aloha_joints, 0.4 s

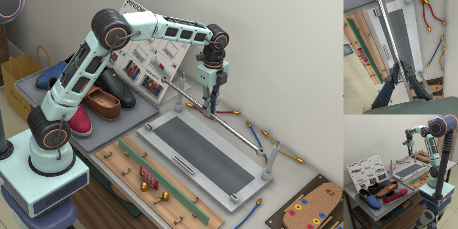R joints 14 28 -7 82 -5 68 72, 538 -209 252, -1 -13 -99, 100 0 -1, 16. Torso joints 432. Base. Camera -500 -941 1380, 55 48 -68, 72 -69 10
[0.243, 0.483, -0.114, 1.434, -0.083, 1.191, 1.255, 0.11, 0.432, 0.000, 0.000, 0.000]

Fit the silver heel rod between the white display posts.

[0.224, 0.729, -0.107, 0.972, -0.064, 1.398, 1.274, 0.00, 0.432, 0.000, 0.000, 0.000]
